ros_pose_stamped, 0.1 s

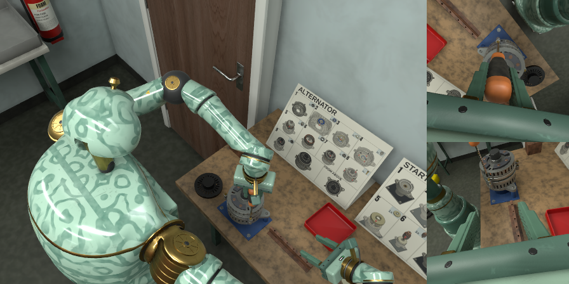R 395 -376 223, -2 88 -48, 100 2 -1, 60. L 358 -160 286, 3 2 -100, -56 83 0, 29. Base. Camera -71 -521 1283, 38 47 -80, 76 -65 -3
right_pose: {position: {x: 0.3949, y: -0.3763, z: 0.2229}, orientation: {x: -0.604, y: -0.611, z: -0.357, w: 0.367}}
right_gripper: {position: 0.0598}
left_pose: {position: {x: 0.3585, y: -0.1596, z: 0.2865}, orientation: {x: -0.290, y: 0.957, z: 0.003, w: 0.017}}
left_gripper: {position: 0.0290}
base: {forward: 0.0000, left: 0.0000, turn_left: 0.000}

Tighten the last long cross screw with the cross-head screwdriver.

right_pose: {position: {x: 0.3947, y: -0.3764, z: 0.2228}, orientation: {x: -0.604, y: -0.611, z: -0.357, w: 0.367}}
left_pose: {position: {x: 0.3582, y: -0.1594, z: 0.2860}, orientation: {x: -0.513, y: 0.858, z: 0.001, w: 0.015}}
left_gripper: {position: 0.0001}
